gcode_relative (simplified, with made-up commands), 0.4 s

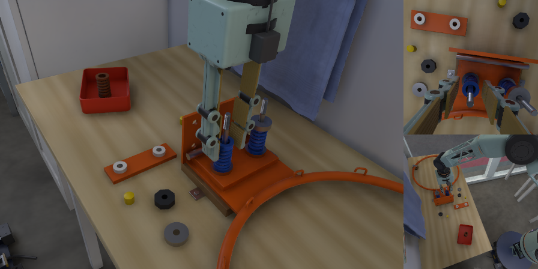R 688 671 108, 0 0 -100, 1 100 0, 47. Camera 1007 358 465, -61 50 -62, 60 80 5

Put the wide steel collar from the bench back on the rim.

G91 G1 X0.5 Y0.2 Z55.2 A0.0 B0.0 C0.0 S54.7
